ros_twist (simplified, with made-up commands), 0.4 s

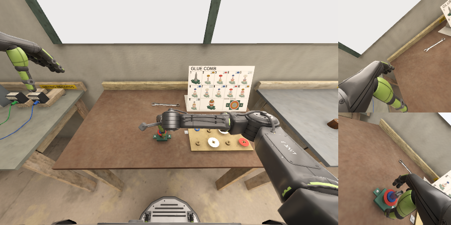R 460 42 57, 0 2 -100, 96 26 1, 70, tips 15 4 124, 24 89 126, 6 89 125, -10 40 65, -21 38 58. L 433 392 381, 0 0 -100, -100 0 0, 96, tips 15 12 123, 21 -106 124, 4 -106 125, -13 -107 122, -28 -104 102. Base. Head 0 46. Camera 104 3 562, 69 0 -72, 0 -100 0

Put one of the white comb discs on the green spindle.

right_twist: {linear: {x: 0.000, y: 0.000, z: 0.085}, angular: {x: 0.00, y: 0.00, z: 0.00}}
right_gripper: {position: 0.070}
right_thumb: {thumb_x: 0.000, thumb_y: 0.000, thumb_z: 0.000}
right_index: {index_x: 0.000, index_y: 0.000, index_z: 0.000}
right_middle: {middle_x: 0.000, middle_y: 0.000, middle_z: 0.000}
right_ring: {ring_x: 0.000, ring_y: 0.000, ring_z: 0.000}
right_little: {little_x: 0.000, little_y: 0.000, little_z: 0.000}
left_twist: {linear: {x: 0.000, y: 0.000, z: 0.000}, angular: {x: 0.00, y: 0.00, z: 0.00}}
left_gripper: {position: 0.096}
left_thumb: {thumb_x: 0.000, thumb_y: 0.000, thumb_z: 0.000}
left_index: {index_x: 0.000, index_y: 0.000, index_z: 0.000}
left_middle: {middle_x: 0.000, middle_y: 0.000, middle_z: 0.000}
left_ring: {ring_x: 0.000, ring_y: 0.000, ring_z: 0.000}
left_little: {little_x: 0.000, little_y: 0.000, little_z: 0.000}
cmd_vel: {linear: {x: 0.000, y: 0.000}, angular: {z: 0.000}}
head: {pan: 0.00, tilt: 0.00}
